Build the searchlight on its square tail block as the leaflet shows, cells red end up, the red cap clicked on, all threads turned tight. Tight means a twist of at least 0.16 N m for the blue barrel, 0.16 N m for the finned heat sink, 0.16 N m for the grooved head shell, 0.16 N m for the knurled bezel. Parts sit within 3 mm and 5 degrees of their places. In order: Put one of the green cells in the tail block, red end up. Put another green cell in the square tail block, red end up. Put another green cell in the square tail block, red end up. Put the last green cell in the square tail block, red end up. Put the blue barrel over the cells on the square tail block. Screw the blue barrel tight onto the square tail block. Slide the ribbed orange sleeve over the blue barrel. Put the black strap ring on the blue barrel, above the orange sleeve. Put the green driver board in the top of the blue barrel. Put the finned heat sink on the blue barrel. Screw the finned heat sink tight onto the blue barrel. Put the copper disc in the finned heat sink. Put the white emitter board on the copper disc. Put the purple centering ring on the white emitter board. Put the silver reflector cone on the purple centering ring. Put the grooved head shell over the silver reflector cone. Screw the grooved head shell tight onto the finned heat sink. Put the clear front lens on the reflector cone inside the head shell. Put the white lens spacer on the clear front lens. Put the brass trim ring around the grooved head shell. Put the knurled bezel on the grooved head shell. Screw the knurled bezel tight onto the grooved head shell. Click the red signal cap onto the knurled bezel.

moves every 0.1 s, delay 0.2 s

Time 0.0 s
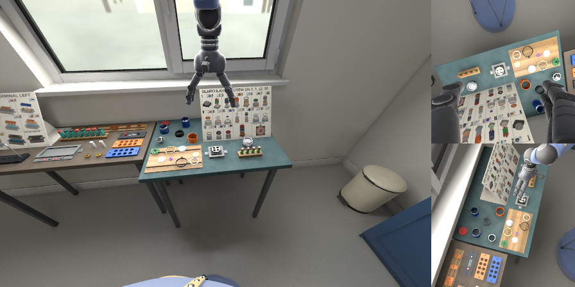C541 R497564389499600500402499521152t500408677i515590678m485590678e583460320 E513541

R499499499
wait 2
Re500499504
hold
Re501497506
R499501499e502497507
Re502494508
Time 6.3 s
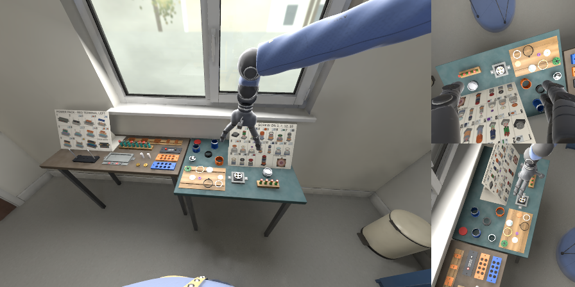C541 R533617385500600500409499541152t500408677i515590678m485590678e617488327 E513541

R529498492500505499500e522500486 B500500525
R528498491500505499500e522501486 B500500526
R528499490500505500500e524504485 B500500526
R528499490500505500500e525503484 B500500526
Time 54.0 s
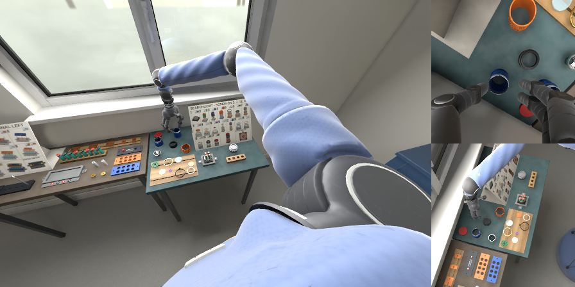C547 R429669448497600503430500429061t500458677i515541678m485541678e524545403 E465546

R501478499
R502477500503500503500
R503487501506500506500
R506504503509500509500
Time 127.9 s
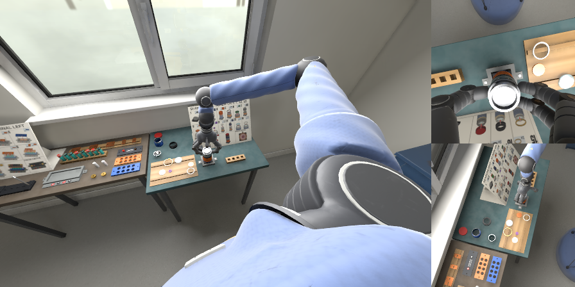C547 R489671391497600500400498509049t500464663i515535662m485535662e593556397 E465546

R500499498500549500500
R499499498500544500500e498499501
R499499498500536500500
R499499498500524500500t500505497i500497500m500497500
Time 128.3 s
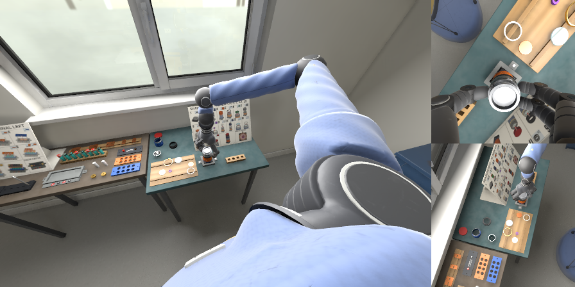C547 R489671391498600501430498571049t500464663i515535662m485535661e592555397 E465546

R500498498500511499500t500501500i500499500m500499500
R500497499500495499500t500499502i500501503m500501503e498488501
R499497499500480500500t500497505i500502504m500502504
R500497499500468500500t500495506i500501504m500501504
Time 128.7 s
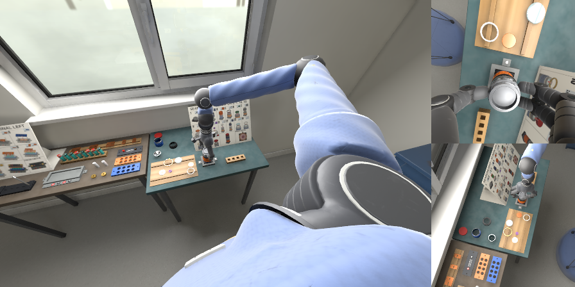C547 R489671391499600502461498592050t500463663i515536662m485536662e591555397 E465546

R501499499500458499500t500497504i500503504m500503504e503498500
R501499500500453499500t500499502i500502503m500502503
R499498500500451500500t500500499
R500499499500451500500e501497499
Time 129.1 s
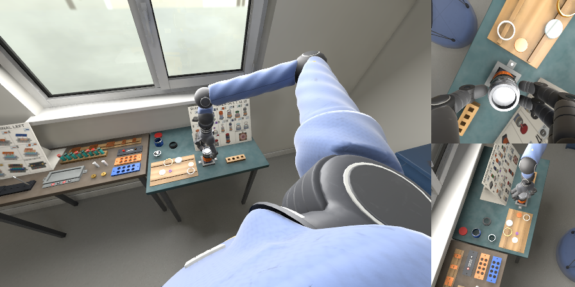C547 R489671391498600501427498568058t500458670i515538667m485539667e591552398 E465546

R500498500500451500500t500500498
R500498500500451499500
R500497500500452499500t500500499e498494501
R499499499500452500500i500501500
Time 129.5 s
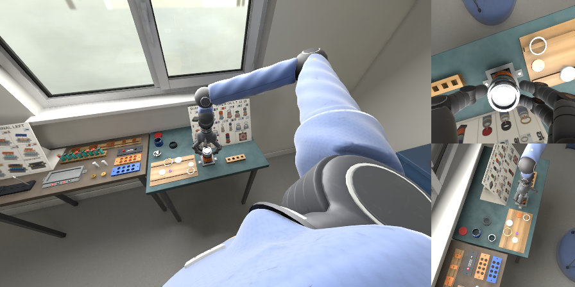C547 R489670391498600500400498503059t500458669i515540669m485540668e591549398 E465546

R499499499500452500500
R499499499500451500500e497496501
R499498500501451500500
R499498499501451500500
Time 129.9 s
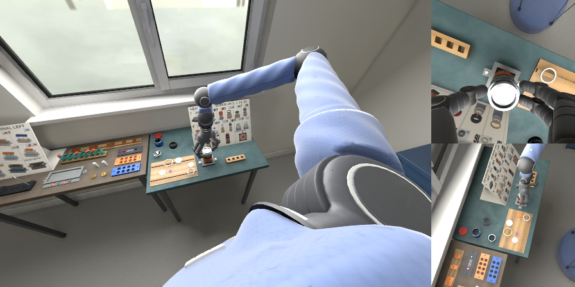C547 R489671392499600499422499438059t500459668i515540669m485540668e589548398 E465546

R499499498501451500500e497497500
R499498498500451500500
R499498498500452500500
R499498499500452500500e498496500
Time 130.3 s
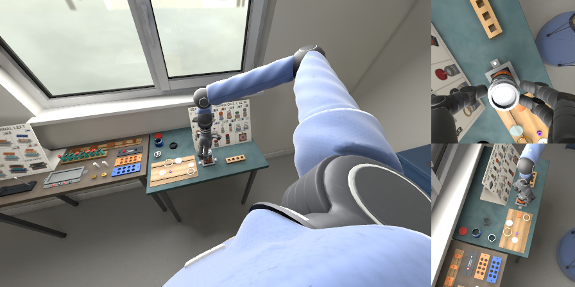C546 R489671392500600499482499402059t500459668i515540669m485540668e588546399 E465546

R499499499500451500500
R499498498501451500500e498494500
R500498498501452500500
R500499498500452500500
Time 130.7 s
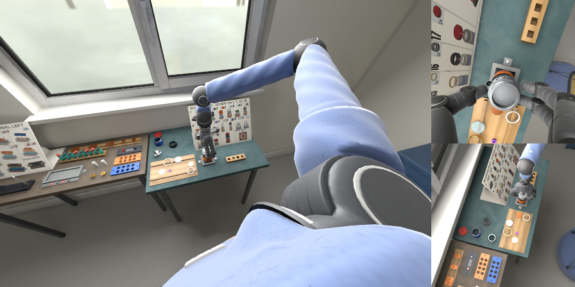C547 R488669392501600499551499414059t500459668i515540669m485540668e586542399 E465546

R500499498500451500500e500496500
R499498498500451500500
R499498498500452500500
R500499498500455500500e501497500
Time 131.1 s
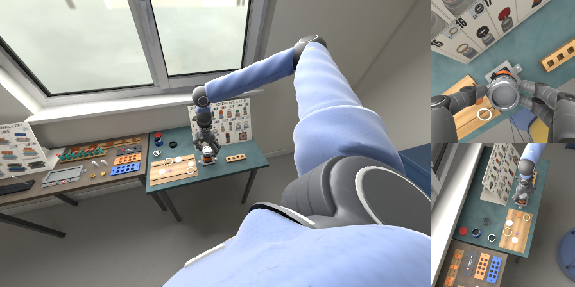C547 R489670391501600500595499468059t500459668i515540669m485540668e585540399 E465546

R501498499500462501500
R500499499500474501500t500503495i500495492m500495492
R500502498500488500500t500505492
Ri500495494m500496494
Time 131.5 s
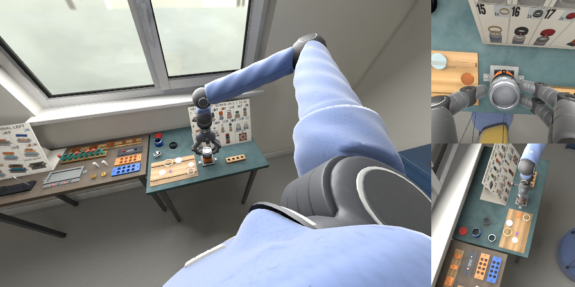C547 R488671391500600500595500531059t500459668i515540669m485540668e585539399 E465546

Rt500502499i500499501m500500501
R500498499t500501505i500497501m500497501
Rt500505504i500494500m500494500
Rt500507501i500492498m500492498
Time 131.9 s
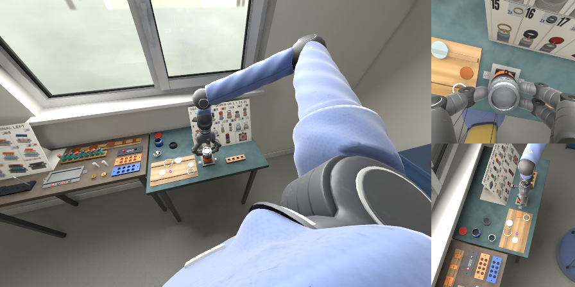C547 R489672391500600500591500541052t500462661i515536662m485536662e585540399 E465546

R499499499500505500500i500494498m500494498
R499499499500517500500t500508495i500492495m500492495
R499500499500530500500e500503500
R500499499500540500500i500493496m500493496
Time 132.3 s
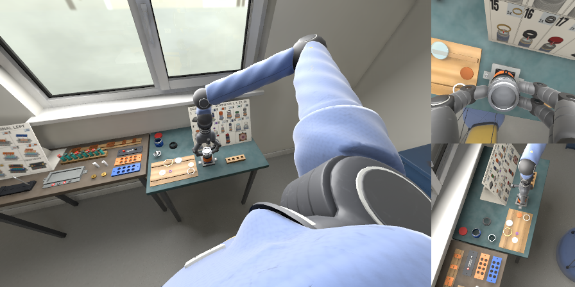C547 R489672391500600500592500539049t500463665i515535663m485535663e585540399 E465546

R499498499500546500500t500509497i500494498m500494498
R500498499500549499500e502506500
R499498500500549499500
R499498500501549500500
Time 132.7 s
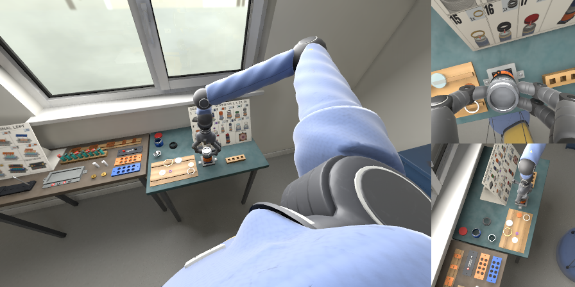C547 R489672391500600500599500486049t500462663i515534660m485534660e586542399 E465546

R500498499501549500500e504507499
R500498499500549500500
R500498500500549500500e504506499
R500498500500549500500
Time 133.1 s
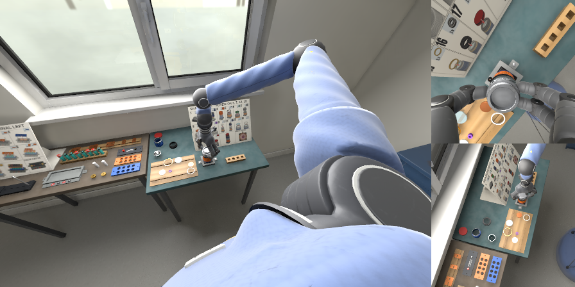C547 R489671391500600500566500425049t500462663i515534660m485534660e586543399 E465546

R500498499500548500500e502503500
R500498499500548500500
R500498498500549500500
R501499498500549500500e505508498
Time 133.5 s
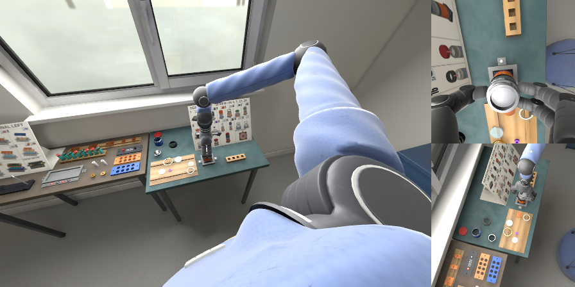C547 R489671392500600500500500400049t500462663i515534660m485534661e587545398 E465546

R500498498500548500500
R500497498500548500500e504506499
R500497499500549500500
R500498498500549500500e503504500
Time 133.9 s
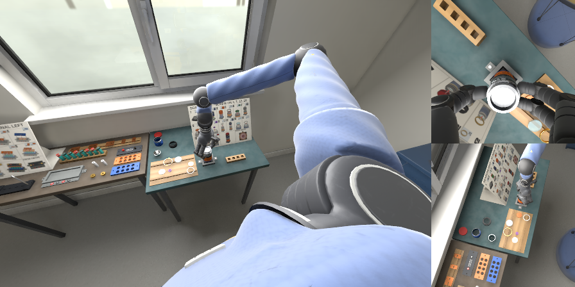C547 R489669392500600500435500424049t500463663i515534661m485534661e588545398 E465546

R500499498500549500500
R500498498500549500500
R500499497500549500500e504505498
R500497498500549501500
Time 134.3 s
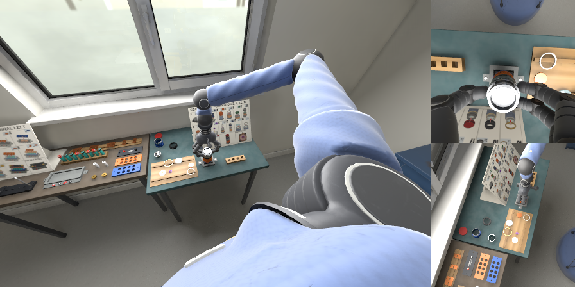C547 R489674391500600500401500484049t500462663i515534661m485534661e588551398 E465546

R499497498500549500500
R499498498500549500500
R499498498500547500500e502503499
R500498498500539500500
